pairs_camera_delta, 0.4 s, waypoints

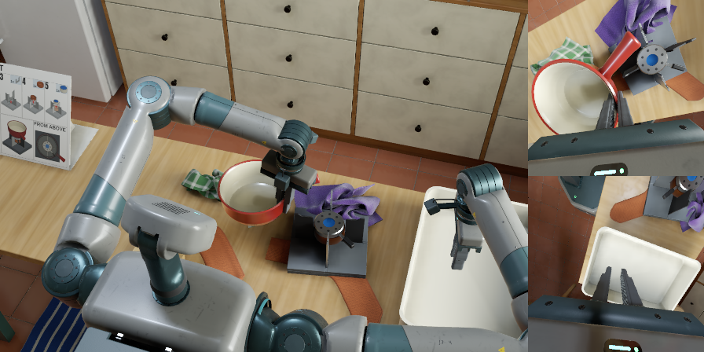R 435 186 1491, 5 66 75, 13 -75 65, 22. L 49 76 1701, -7 62 78, 87 42 -25, 8. Base. Camera 1522, -5 -66 -75

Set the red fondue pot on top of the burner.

R: position x=+0 y=+0 z=+0 rotation rx=+0.1 ry=+0.0 rz=+0.0 | L: position x=+98 y=+19 z=-52 rotation rx=+2.1 ry=+17.4 rz=+20.6 grip=-7 | base forward=+0 left=+0 turn_left=+0.0
